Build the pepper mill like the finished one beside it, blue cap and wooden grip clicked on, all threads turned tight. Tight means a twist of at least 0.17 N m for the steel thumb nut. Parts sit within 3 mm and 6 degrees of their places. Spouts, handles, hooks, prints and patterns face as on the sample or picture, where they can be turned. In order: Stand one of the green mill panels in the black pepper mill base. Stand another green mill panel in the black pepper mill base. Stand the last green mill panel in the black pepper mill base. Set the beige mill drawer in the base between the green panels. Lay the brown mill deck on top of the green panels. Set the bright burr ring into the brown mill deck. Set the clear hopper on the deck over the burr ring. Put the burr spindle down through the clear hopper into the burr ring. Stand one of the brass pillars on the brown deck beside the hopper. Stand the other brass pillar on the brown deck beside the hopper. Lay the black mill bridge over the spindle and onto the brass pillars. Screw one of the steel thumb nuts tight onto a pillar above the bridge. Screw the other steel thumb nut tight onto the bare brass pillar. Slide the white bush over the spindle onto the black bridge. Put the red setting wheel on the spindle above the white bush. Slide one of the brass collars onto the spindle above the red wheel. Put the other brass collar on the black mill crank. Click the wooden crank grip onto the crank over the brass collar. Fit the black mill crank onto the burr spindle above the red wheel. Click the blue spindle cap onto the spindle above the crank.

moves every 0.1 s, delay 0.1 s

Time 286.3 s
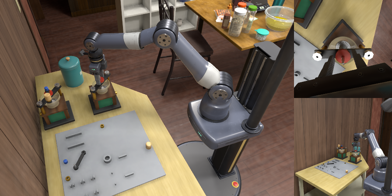C546 R434700477500600500516500599050e515625461

R502463492500499500500
R502461481500498500500
R503479464500496500500
R503504450500495500500
R504523446500494499500
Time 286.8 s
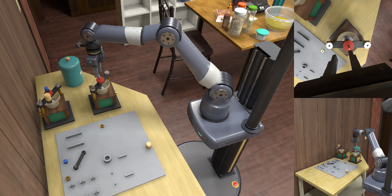C546 R435688465500600500512500599033e518620454

R504531449499494500500
R504538453499495500500
R504542458500496500500
R503547464500496500500
R503551470499497500500
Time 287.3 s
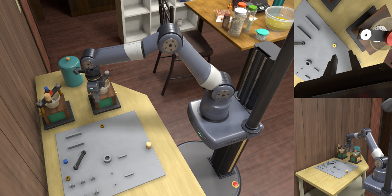C546 R436707440500600500502500600033e515623444

R502551479499498500500
R502548487
R501537494500499501500
R501526498
R501512500
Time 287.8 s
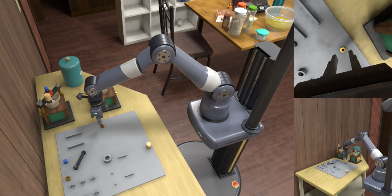C546 R437732431500600500499500600033e509631440

hold
hold
R501499501
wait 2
R501499501
hold
R501499501
hold
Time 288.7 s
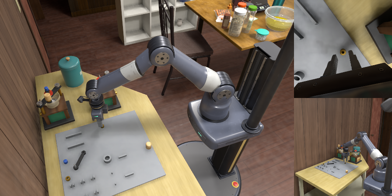C546 R437734431500600500499500600033e509632440

hold
R501509500
R502517500
R502518500
R501512501
R501506501
hold
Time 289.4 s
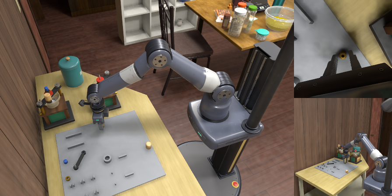C546 R437741431500600500499500600033e506635440

R501500500
R501500500500500500466
hold
hold
hold
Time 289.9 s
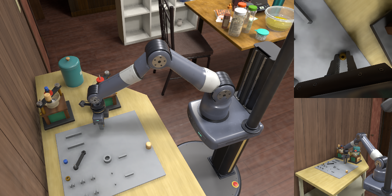C546 R437742431500600500499500600017e506635440

hold
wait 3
R501489501
R501478501
R501466503
R500458505
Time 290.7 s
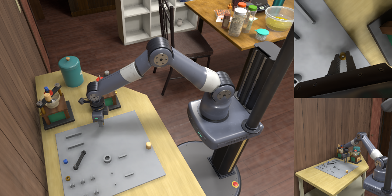C546 R437734432500600500499500600017e509631440

R500449510500501499500
R500447516500502499500
R499448524500503500500
R499450531500503500500
R499456537500504500500
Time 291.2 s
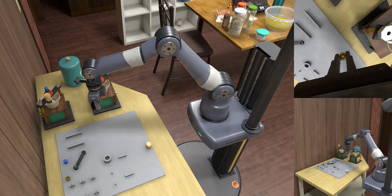C546 R436706442500600500503500600017e516622446

R498461543500505500500
R498468547500505500500
R498471550500505500500
R499475547501505500500
R499480542501504500500
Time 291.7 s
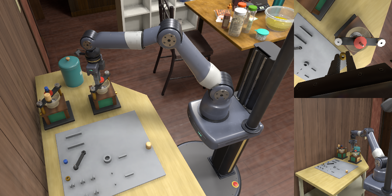C546 R435689466500600500512500599017e518621456

R499488532500503500500
R499496522500503500500
R500499511
R501499504
hold
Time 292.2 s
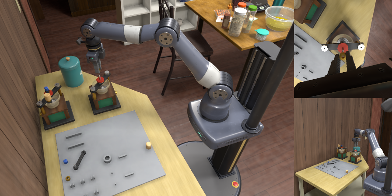C546 R434686477500600500516500599017e517623461

hold
hold
hold
R501499499
R501499498
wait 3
R502505501
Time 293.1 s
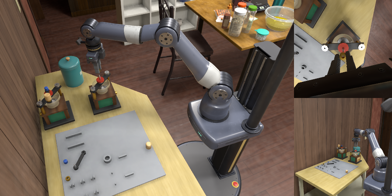C546 R434686476500600500516500599017e517623461

R502511501
R501512501
R501511500
R501506500
hold
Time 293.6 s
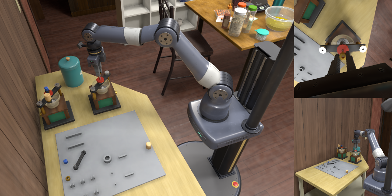C546 R434692477500600500516500599017e516624461

hold
R502500500
R501502500500500499500
R501504500
R501505500
R501504500
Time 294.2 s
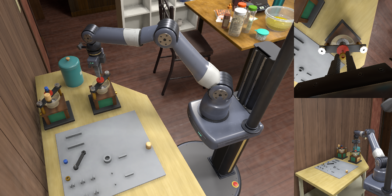C546 R434693477501600500516500599017e516624461

R501504500
R501505500
R501505500
R501504500
R501504500
